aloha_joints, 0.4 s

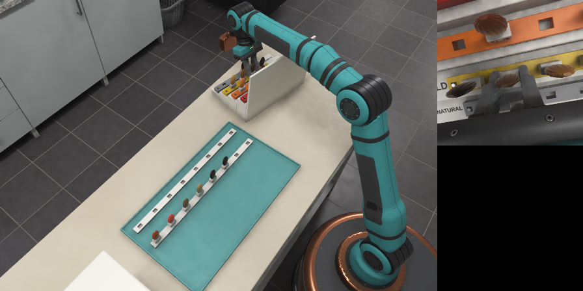R joints 7 27 71 -2 102 -4, 840 -106 80, -34 2 -94, 5 100 0, 25. Base. Camera 150 753 1096, 42 -41 -81, -70 -72 0
[0.127, 0.471, 1.244, -0.028, 1.773, -0.075, 0.23, 0.000, 0.000, 0.000]

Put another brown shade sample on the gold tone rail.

[0.127, 0.472, 1.243, -0.028, 1.773, -0.075, 0.35, 0.000, 0.000, 0.000]
